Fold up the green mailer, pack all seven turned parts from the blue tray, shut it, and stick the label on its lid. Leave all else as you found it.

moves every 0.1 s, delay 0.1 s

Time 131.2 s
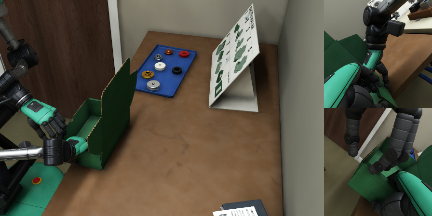C540 R431714438503599513521487597004t516544622i521563625m504562623r488562620l472563609e348655395 L413696444523596487416526547030t515476624i521431626m504431625r487430621l472428610e364681543

Rm501496498 L501511501
R501501500m501495498l500499500 L501513501
R501502500t499508497 L501514501m499496503
L501515501m499494504
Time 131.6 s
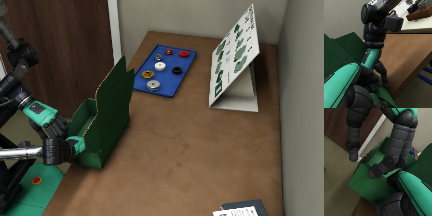C540 R431714438503599513521487597004t515543622i520563625m504563623r488562621l472562609e348655396 L413698444524596486417528548028t515476624i521431626m504436622r487430621l472428610e364681544

R501503499 L501517501
R502504499 Lm500489507
R502505499 L503514502m500487508
Ri500492498 Lm500485509
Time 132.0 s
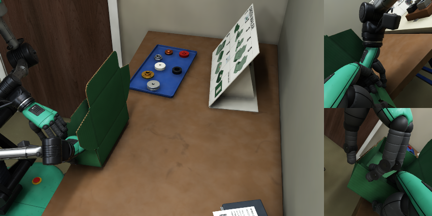C540 R431714438503599513521487597004t515543623i520563625m505562623r488562621l472562609e348655396 L412699444524596486417528548027t515476624i521431626m504438620r487430621l472428610e363681544

Lm499484509
Lm499482509
Lm499480509
Rt500512496i500490497m500495498r500498499 L504512502
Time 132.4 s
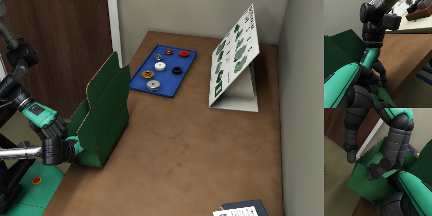C540 R431714438503599513521487597004t515543623i520563625m505562623r488562621l472562609e348655396 L412699444525596485417529548027t515476624i521431626m504438621r487430621l472428610e363681544

Rt502521490i500485494m500492496r500497499 L503501503m499478509
R502503499t502522489i500484494 L502490506m499477509
Rt502522489m500491496l500498500 L506484517502501503500
L509481530502501504500m500497500e509497521
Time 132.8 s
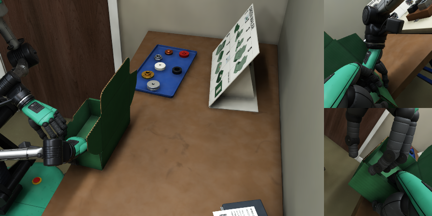C540 R432715438503599513521487597003t515544622i521563625m504562623r488561621l472562609e348655396 L413696446523596487417526548037t515476624i521431626m503417630r487430621l472428610e364681546

Rl500499500 L512481544502502505500m501512496e510495532
Rr501497499l501501500 L514485551502502505500m501514495e508495538
L516487553503502505500m500510496e506493540
L517489553503501505500m500505498
